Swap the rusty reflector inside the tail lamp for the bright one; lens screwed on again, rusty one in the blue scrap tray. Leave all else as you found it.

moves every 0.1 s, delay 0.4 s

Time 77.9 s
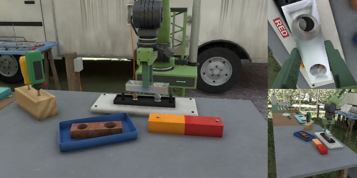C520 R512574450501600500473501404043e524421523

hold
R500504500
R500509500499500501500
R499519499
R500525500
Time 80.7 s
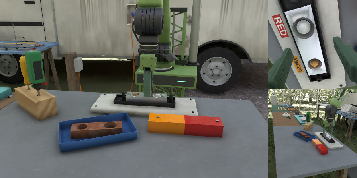C520 R514578450500600500486500401075e524423520

R530507453
R529511455
R524511462500499500500
R517510473
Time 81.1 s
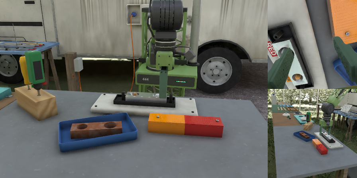C520 R524573434500600500486500401075e531427514

R509506486
hold
hold
hold
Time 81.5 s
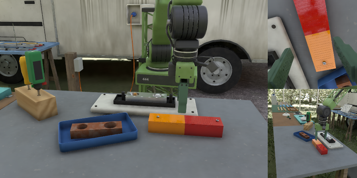C520 R537578414500600501486501401075e537436501

R500511500
R500522500500501500500
R500529499
R500527500
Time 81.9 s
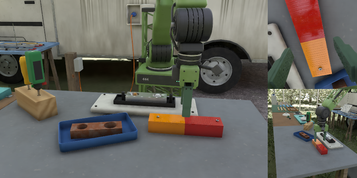C520 R538578412500600500487500401075e538438498

R500519500
R500511500
hold
R500501500
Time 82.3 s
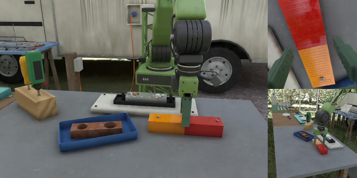C520 R538587412500600500486500401075e538441494

R500500500500500500460
R500500500500500500460
R500500500500500500460
R500500500500500500460
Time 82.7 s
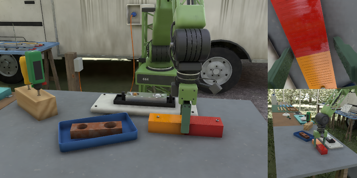C520 R538592412500600500486500401075e538444491

R500500500500500500460
R500500500500500500490
R500500500500500500490
R500500500500500500490
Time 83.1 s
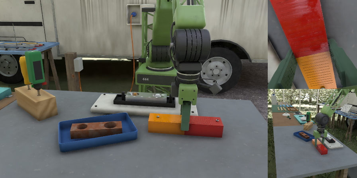C520 R538592412500600500486500401053e538444491

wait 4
R500494500
R498487502
R491477514
R482471527
R476468537
